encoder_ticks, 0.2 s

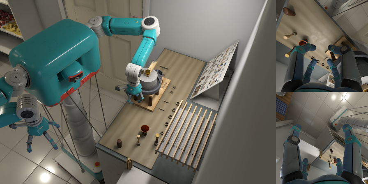R joints 66 91 -38 124 -67 104 144, 328 -360 372, 0 0 -100, 0 100 0, 126, tips 0 -73 123, 72 0 123, 0 72 123, -72 0 123. L joints 93 47 -87 107 -83 77 -97, 419 132 222, 0 1 -100, -99 -11 0, 46, tips 0 30 123, 30 0 123, 0 -30 123, -30 0 123. Torso joints 590. Base. Camera 952 -543 1279, -39 52 -76, 79 61 1
2794,3087,1621,3459,1283,3230,3682,126,0,-73,123,72,0,123,0,72,123,-72,0,123,3104,2584,1052,3262,1104,2923,944,46,0,30,123,30,0,123,0,-30,123,-30,0,123,590,0,0,2048

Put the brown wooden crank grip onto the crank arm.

2793,3088,1621,3459,1284,3230,3681,126,0,-73,123,72,0,123,0,72,123,-72,0,123,3098,2482,1041,3179,1086,2907,1115,47,0,30,123,30,0,123,0,-30,123,-29,0,123,590,0,0,2048
